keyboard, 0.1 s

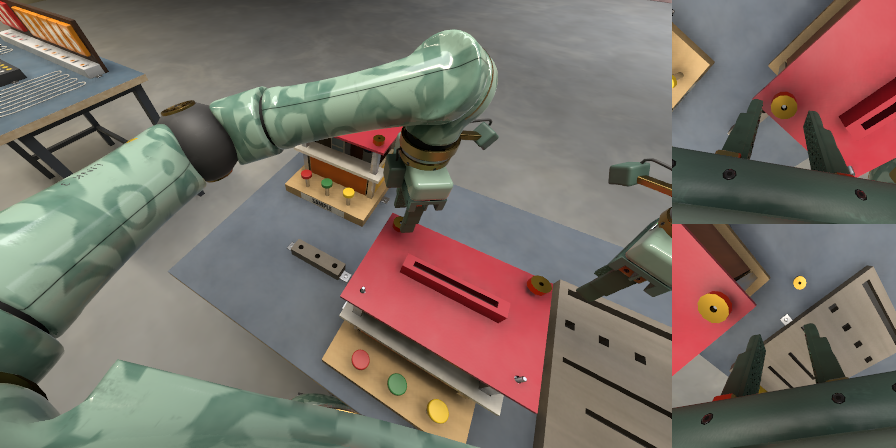R 371 339 151, 0 100 1, 84 0 54, 40. L 114 333 271, 0 100 1, 5 1 -100, 42. Base. Camera 584, 0 80 60, 100 0 0

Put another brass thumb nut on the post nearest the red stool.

L> r4 q3
